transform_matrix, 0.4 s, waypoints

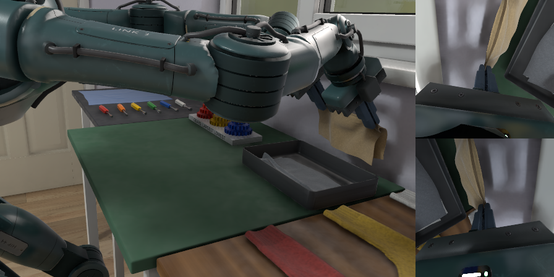R 705 -203 138, 64 3 -76, 76 6 65, 2. L 698 -64 142, 66 5 -75, -75 -5 -66, 3. Base. Camera 130 -728 327, 37 87 -32, 92 -38 3
right matrix: -0.064 0.762 0.645 0.705 0.998 0.057 0.032 -0.203 -0.013 0.645 -0.764 0.138; gripper: 0.002
left matrix: 0.067 -0.751 0.656 0.698 -0.998 -0.046 0.049 -0.064 -0.006 -0.658 -0.753 0.142; gripper: 0.003
base: 0.000 0.000 0.000

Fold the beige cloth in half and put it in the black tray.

right matrix: -0.063 0.753 0.656 0.714 0.998 0.055 0.033 -0.202 -0.012 0.656 -0.754 0.110; gripper: 0.000
left matrix: 0.067 -0.739 0.670 0.708 -0.998 -0.046 0.049 -0.064 -0.005 -0.672 -0.741 0.114; gripper: 0.000
